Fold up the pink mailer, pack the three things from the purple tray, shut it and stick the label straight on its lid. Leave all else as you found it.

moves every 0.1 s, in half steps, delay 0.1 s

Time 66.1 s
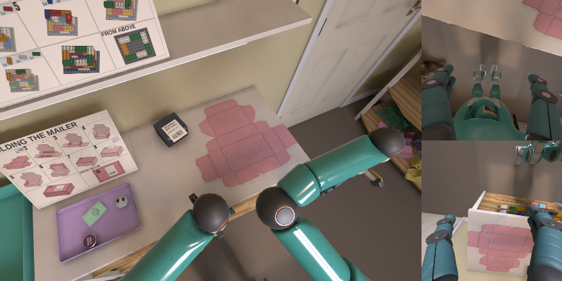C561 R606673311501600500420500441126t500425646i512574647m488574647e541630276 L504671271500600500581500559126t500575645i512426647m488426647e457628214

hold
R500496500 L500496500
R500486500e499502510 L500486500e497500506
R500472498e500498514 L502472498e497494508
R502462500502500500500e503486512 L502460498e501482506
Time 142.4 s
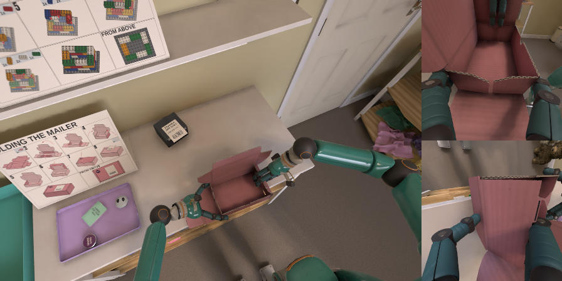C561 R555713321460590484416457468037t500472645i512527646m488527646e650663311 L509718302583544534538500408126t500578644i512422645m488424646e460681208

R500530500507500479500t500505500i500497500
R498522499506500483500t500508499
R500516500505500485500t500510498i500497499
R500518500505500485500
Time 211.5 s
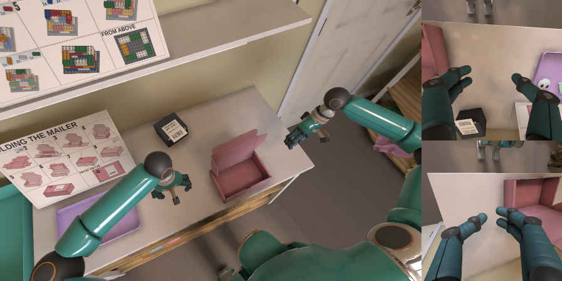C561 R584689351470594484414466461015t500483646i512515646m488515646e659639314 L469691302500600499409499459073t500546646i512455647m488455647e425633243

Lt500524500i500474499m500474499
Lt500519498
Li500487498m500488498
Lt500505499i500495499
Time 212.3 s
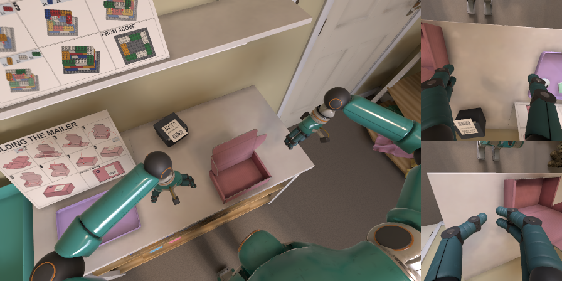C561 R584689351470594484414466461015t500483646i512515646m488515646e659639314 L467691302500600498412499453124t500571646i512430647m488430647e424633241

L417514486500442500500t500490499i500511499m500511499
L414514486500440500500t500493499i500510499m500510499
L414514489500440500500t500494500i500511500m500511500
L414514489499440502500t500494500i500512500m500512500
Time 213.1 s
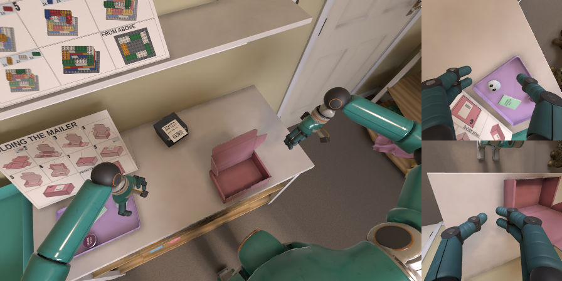C561 R584689351470594484414466461015t500483646i512515646m488515646e659639314 L432697296500600499477499403076t500552645i512459643m488459643e418633225

L417516489499440502500t500490496e496494483
L417514489500440500500t500490492
L415514487500442500500t500496500i500504498m500504498
L415514487500442503500t500502501i500500499m500500499
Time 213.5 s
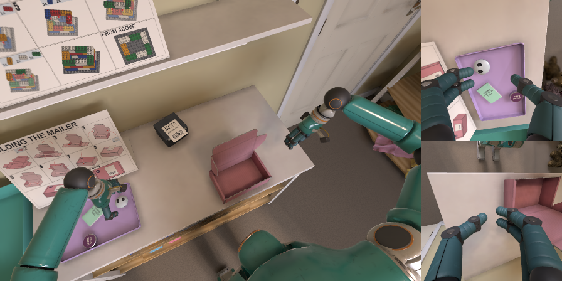C561 R584689351470594484414466461015t500483646i512515646m488515646e659639314 L414700294501600498522498403060t500540640i512463638m488463638e417633221

L415526487500442503500t500498497
L415540487500442500500t500493498i500503500m500503500
L414550489500440500500t500499497i500499500m500499500
L415552487500442503500t500500497
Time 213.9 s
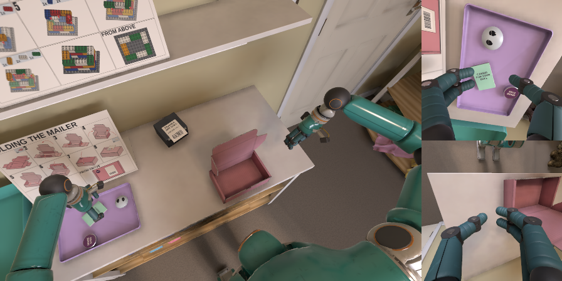C561 R584689351470594484414466461015t500483646i512515646m488515646e659639314 L395707291501600498563498422055t500537640i512464638m488464638e417636221

L444534491500462503500
L479512497
hold
hold
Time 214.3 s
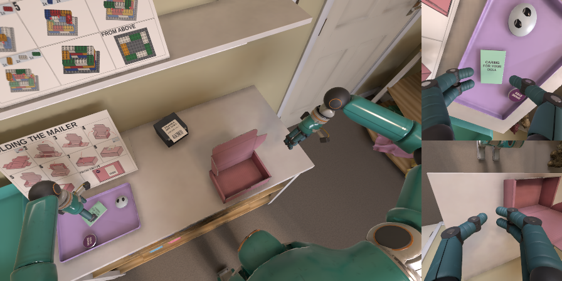C561 R584689351470594484414466461015t500483646i512515646m488515646e659639314 L385713289501600498579499438058t500538637i512463638m488463638e418641225

hold
hold
L501500498
hold
hold
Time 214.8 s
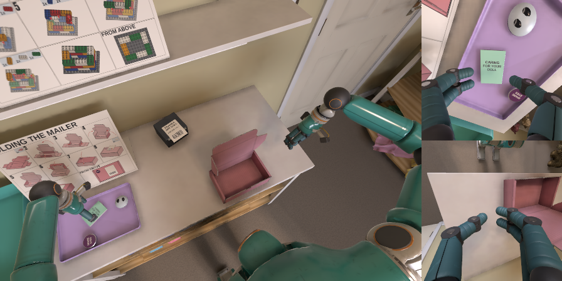C561 R584689351470594484414466461015t500483646i512515646m488515646e659639314 L385713289500600498579499438058t500538637i512463638m488463638e418641225

hold
L497526495t500501502i500499502m500499502
L492550491
L492556491
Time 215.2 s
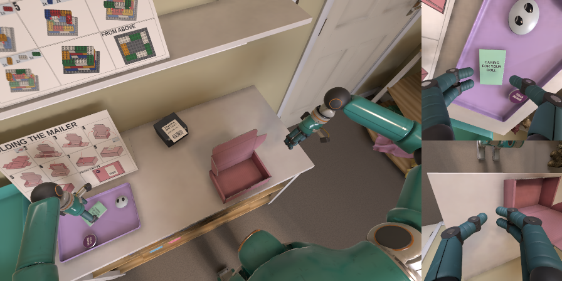C561 R584689351470594484414466461015t500483646i512515646m488515646e659639314 L385717288500600498579499438060t500539638i512462639m488462639e418642224

L495546493500498500500
L500526497
L500508500
hold
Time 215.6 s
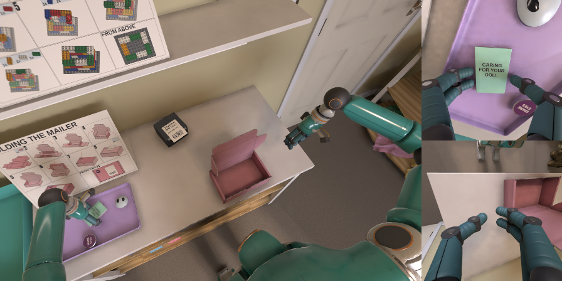C561 R584689351470594484414466461015t500483646i512515646m488515646e659639314 L384725287501600498579498439061t500539639i512462639m488462639e419647225

hold
hold
L500504500
L500508500
L500500500
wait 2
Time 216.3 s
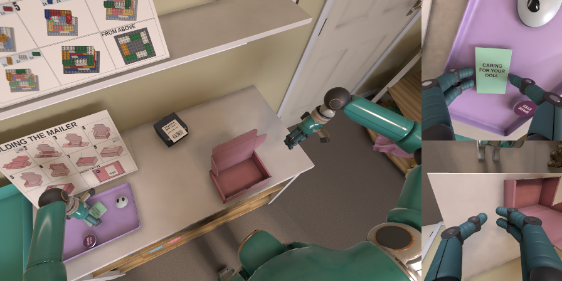C561 R584689351470594484414466461015t500483646i512515646m488515646e659639314 L384725287501600498579498439060t500539638i512462639m488462639e419647226

hold
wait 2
L500506500t500499499i500501498m500501498
L500510500t500495494i500505493m500505493
L500514500t500495492
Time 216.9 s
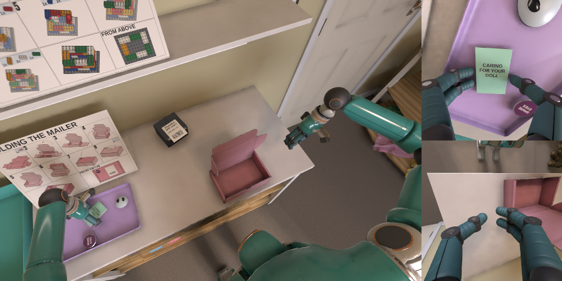C561 R584689351470594484414466461015t500483646i512515646m488515646e659639314 L384725287501600498579498439057t500538637i512464637m488464637e419647226

L500516500t500496495i500504494m500504494
Lt500498498i500504497m500504497
Lt500501504i500500501m500500501
L498502499t500499505i500501501m500501501
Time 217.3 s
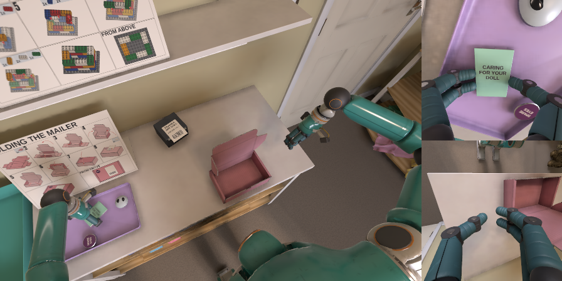C561 R584689351470594484414466461015t500483646i512515646m488515646e659639314 L384727287501600498579498439051t500536631i512468632m488468632e420648226

L497500500t500498505
L497500500t500497501i500504497m500504497
L497498500t500496499i500504497
L497496500t500496498m500503498
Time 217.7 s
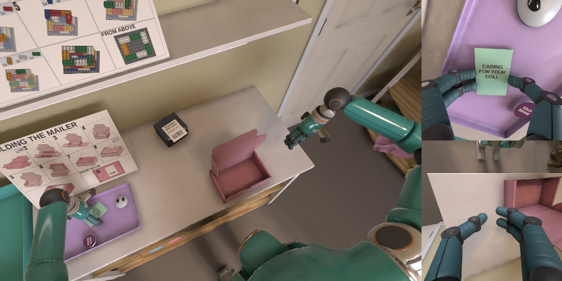C561 R584689351470594484414466461015t500483646i512515646m488515646e659639314 L384726287501600498579498439049t500535635i512469631m488469631e419648226

L500492500t500495496i500504499m500504499
L500488500
L500484500t500497497
L500474500
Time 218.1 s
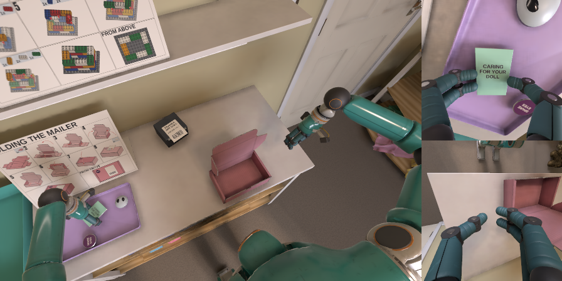C561 R584689351470594484414466461015t500483646i512515646m488515646e659639314 L384724287500600498579499439046t500534632i512470631m488470631e419647225

L500468500t500496499i500504499m500504499
L500478500t500494499i500505499m500505499
hold
hold
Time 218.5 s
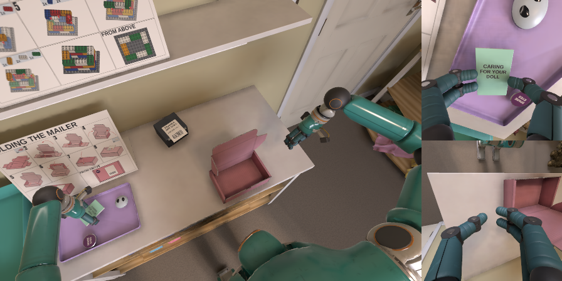C561 R584689351470594484414466461015t500483646i512515646m488515646e659639314 L384719287500600498579499439046t500534632i512471631m488471631e418644224

hold
L526454504
L553412506500504500500
L563420507500524500500
L563456507498546499500
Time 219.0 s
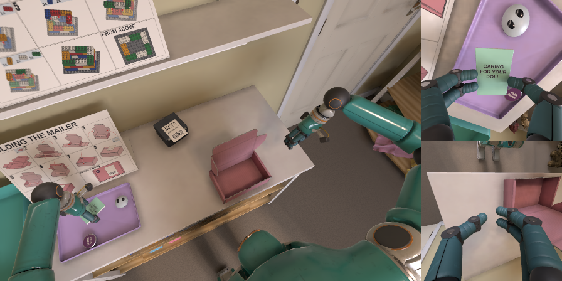C561 R584689351470594484414466461015t500483646i512515646m488515646e659639314 L389709288500600498578499438046t500534632i512471631m488471631e417639220

L563472507498556499500e498478490
L567474508500558500500
L583484508501558498500
L597496510498558499500
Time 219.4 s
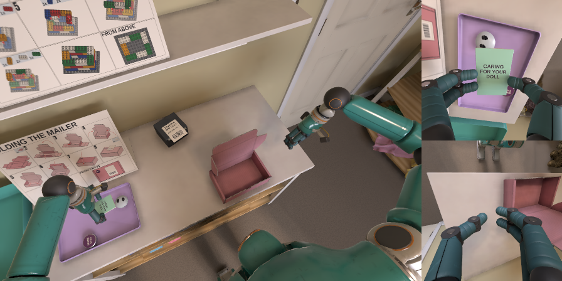C561 R584689351470594484414466461015t500483646i512515646m488515646e659639314 L406701290499600499544499410046t500534632i512471631m488471631e416634217

L601498511498556499500
L603498513500556497500
L604498511500558497500
L604498511500558500500
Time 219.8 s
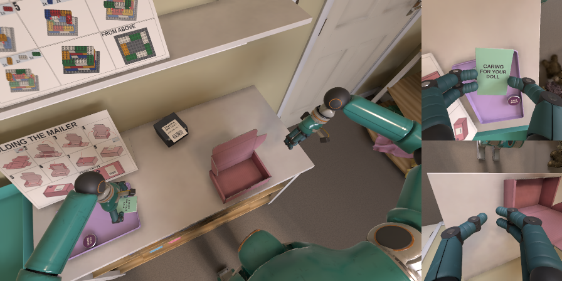C561 R584689351470594484414466461015t500483646i512515646m488515646e659639314 L425701292499600498507498400046t500534632i512471631m488471631e417635219

L603500513500556500500e508504539
L603500513498556499500
L604498511498556499500
L604498511501556498500
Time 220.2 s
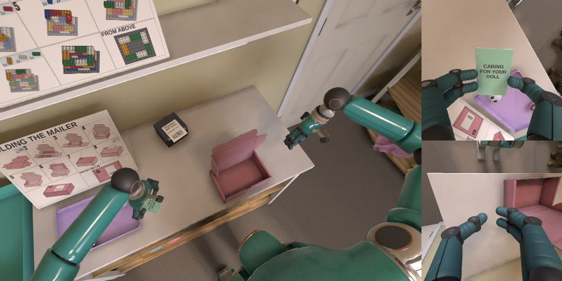C561 R584689351470594484414466461015t500483646i512515646m488515646e659639314 L448700295499600498463498407046t500534632i512471631m488471631e419636228

L603500510501556498500
L601500511498558499500
L603500513498558499500
L606498512501554498500
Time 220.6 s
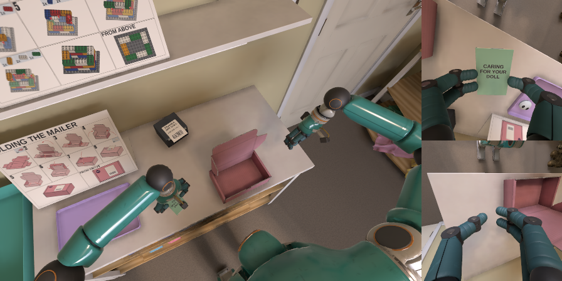C561 R584689351470594484414466461015t500483646i512515646m488515646e659639314 L471700297499600499427498432046t500534632i512471631m488471631e424640240

L610500511500538500500e552508574
L613504513500522500500t500494498i500505498m500505498e562508581
L617506524e575512581
L617506533
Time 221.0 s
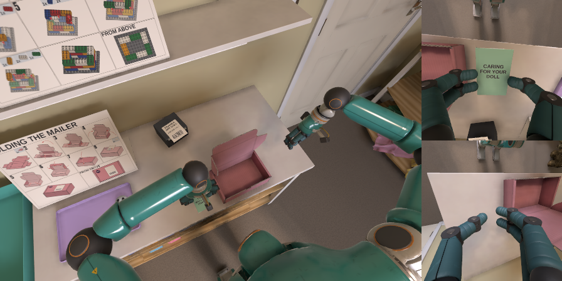C561 R584689351470594484414466461015t500483646i512515646m488515646e659639314 L495700300499600499410498457046t500534632i512471631m488471631e435642257

L614504546
L609508555
L590506567
L569508576
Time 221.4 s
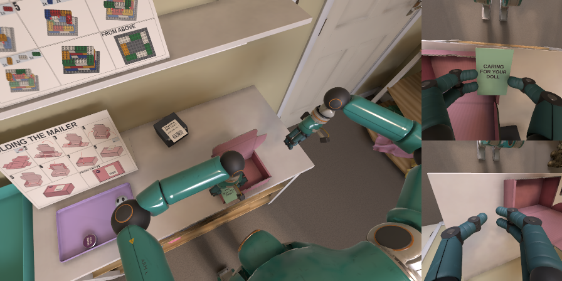C561 R584689351470594484414466461015t500483646i512515646m488515646e659639314 L521702310499600499410498457046t500534632i512471631m488471631e456645274

L546528569
L527548555
L511566533
L502574515
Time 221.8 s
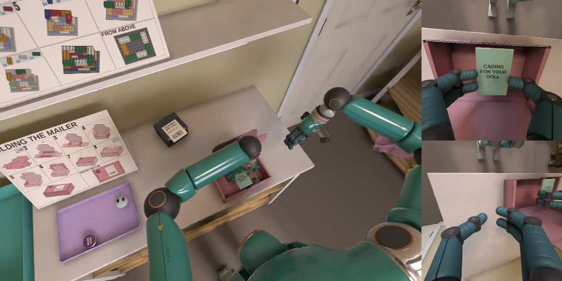C561 R584689351470594484414466461015t500483646i512515646m488515646e659639314 L532708324499600498410498457046t500534632i512471631m488471631e473647281

L498576506
L499568502
L498542499
hold
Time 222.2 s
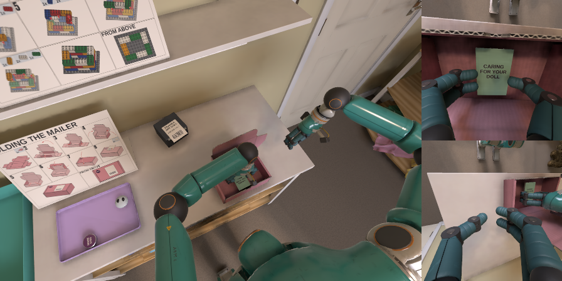C561 R584689351470594484414466461015t500483646i512515646m488515646e659639314 L533723326499600499410499457046t500534632i512471631m488471631e476655279

L500500500500502500500
L500500500
hold
hold
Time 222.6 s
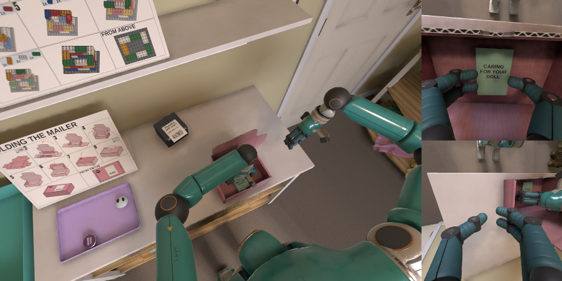C561 R584689351470594484414466461015t500483646i512515646m488515646e659639314 L533725326499600499409499458046t500534632i512471631m488471631e476656279

L500504500
L500510500
L500512500e502498501
L500498500e500500500
hold
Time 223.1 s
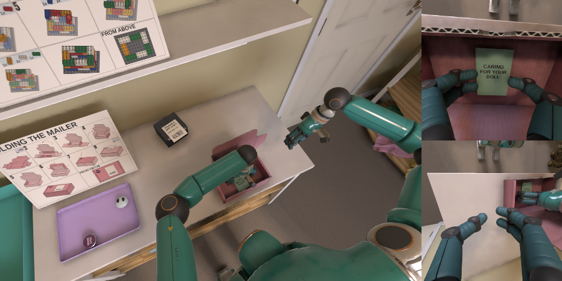C561 R584689350470594484414466461015t500483646i512515646m488515646e659639314 L533726326499600499409498458047t500534632i512470631m488471631e477656279

hold
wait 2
L500500500
Lt500496499i500504499m500504499
Lt500499500i500501500m500501500
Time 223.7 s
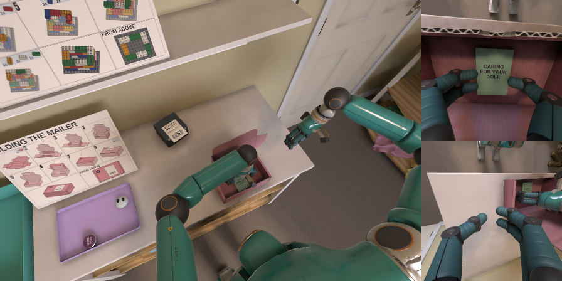C561 R584689351470594484414466461015t500483646i512515646m488515646e659639314 L533726326499600499409499458047t500534632i512471630m488471630e476657279

Lt500501501i500499500m500499500
Lt500503503i500497500m500497500
Lt500504505i500495502m500495502
Lt500505507i500492508m500492508
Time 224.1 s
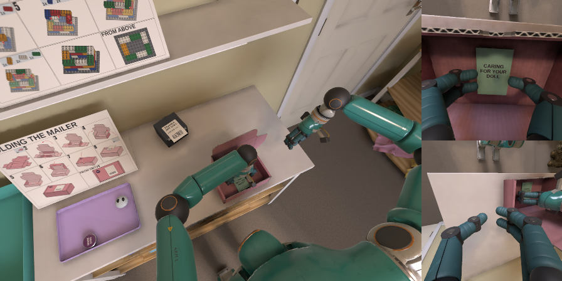C561 R584689351470594484414466461015t500483646i512515646m488515646e659639314 L533726326499600499409499458050t500537634i512469631m488469631e476656279

Lt500504506i500492510m500492510
Lt500504503i500495507m500495507
L498506499t500503501
Lt500503499
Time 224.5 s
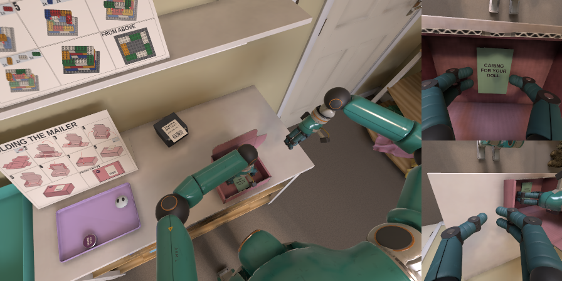C561 R584689350470594484414466461015t500483646i512515646m488515646e659639314 L533725326499600499409499458060t500538639i512461640m488461640e477656279

Lt500503498
Lt500501497
hold
L498500499t500500501i500500501m500500501
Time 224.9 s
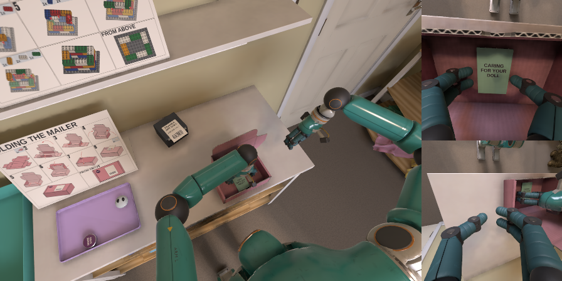C561 R584689350470594484414466461015t500483646i512515646m488515646e659639314 L533725326500600499409499458062t500540637i512461640m488461640e476656279

L498482499t500501503
L498442499m500500501
L499410492
L499408465
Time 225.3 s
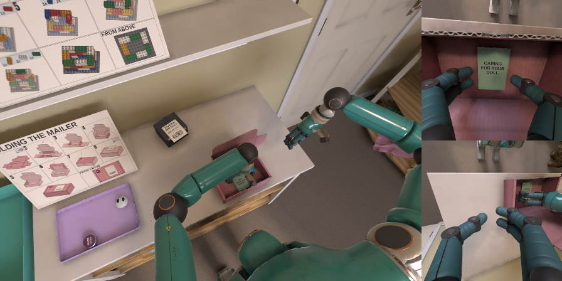C561 R584689351470594484414466461015t500483646i512515646m488515646e659639314 L533719326499600499409499458063t500540639i512460641m488460641e475654280

L487422439
L447450430m500500499e422478474
L409476428e398488453
L390488431e391494440
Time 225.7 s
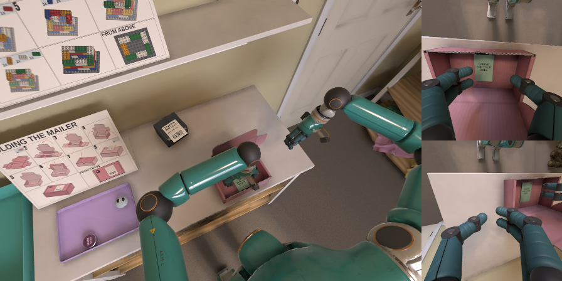C561 R584689351470594484414466461015t500483646i512515646m488515646e659639314 L528702315499600500409499458063t500540639i512460641m488460641e464646277

L387490441
L382496453
L378496463t500497497i500505494m500505494
L377498470t500495494
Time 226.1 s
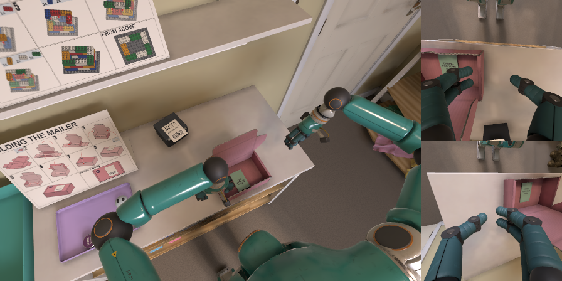C561 R584689351470594484414466461015t500483646i512515646m488515646e659639314 L503700303499600500409499458062t500540639i512461641m488460640e440645262

L376500472499498502500t500496497i500500501m500501500
L377502465499496502500t500494499i500503501m500504501
L381504457t500501500i500501497m500501498
L379504456500496500500t500499500i500501499m500501499
